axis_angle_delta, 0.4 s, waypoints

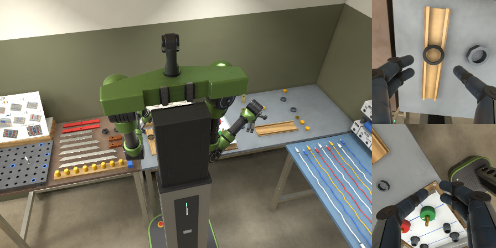R 241 -506 201, 0 0 -100, -88 47 0, 18, tips 0 -18 145, 12 17 147, -12 17 146. L 504 98 83, -1 0 -100, 5 -100 0, 63, tips 0 40 145, 12 -40 147, -12 -39 146. Base. Camera -907 151 1423, 72 -15 -68, -23 -97 -2

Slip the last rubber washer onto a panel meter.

right position: 0.0 0.0 0.0; gripper: 1.8; thumb: 0.0 0.0 0.0; index: 0.0 0.1 0.0; middle: 0.0 0.0 0.0
left position: -0.1 0.2 -6.1; rotation: -0.46 -0.89 -0.02 0.6; gripper: 5.9; thumb: 0.0 -0.2 0.0; index: 0.0 0.3 0.0; middle: 0.0 0.2 0.1
base: 0.0 0.0 0.0
